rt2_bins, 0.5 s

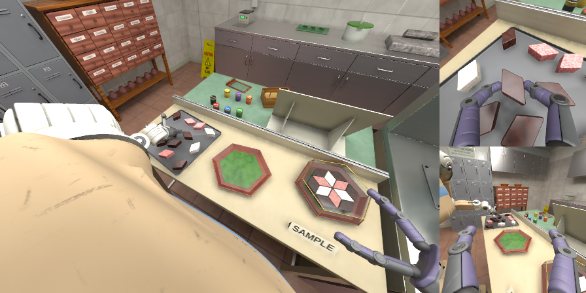R 326 -108 299, 17 98 -7, 98 -17 -2, 126, tips 0 -74 146, 0 74 147. L 292 628 46, 52 52 -68, 71 -70 1, 36, tips 0 26 146, 0 -26 147. Base. Head 44 52. Camera 68 53 631, 44 43 -79, 69 -72 0

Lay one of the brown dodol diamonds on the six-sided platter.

0 128 128 128 128 128 128 0 128 128 128 128 128 128 140 62 150 128 128 85 212 128 128 128 128 128 128 128 128 128 128 128
